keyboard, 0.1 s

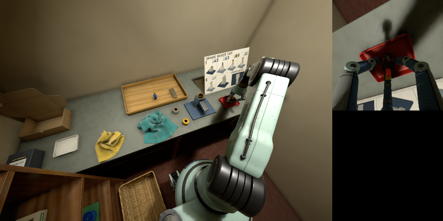R 522 680 565, 0 100 0, -84 0 55, 42, tips 0 -29 147, 25 15 147, -25 15 147. Base. Head -18 56. Camera 1544, 0 83 56, 100 0 0

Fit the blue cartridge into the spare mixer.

> r8
